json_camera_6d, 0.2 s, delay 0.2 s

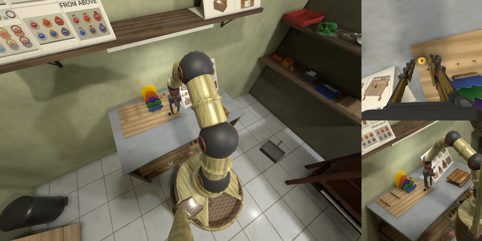R -47 -88 1022, 0 53 85, -96 23 -15, 38. Base. Camera 870, 0 -53 -85
{"arm": {"position": [-0.047, -0.088, 1.022], "rotation": [0.273, 0.817, -0.508, -0.962, 0.230, -0.147], "gripper": 0.038}, "base": [0.000, 0.000, 0.000]}

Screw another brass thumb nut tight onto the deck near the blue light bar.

{"arm": {"position": [-0.047, -0.079, 1.036], "rotation": [0.274, 0.818, -0.506, -0.962, 0.230, -0.147], "gripper": 0.038}, "base": [0.000, 0.000, 0.000]}
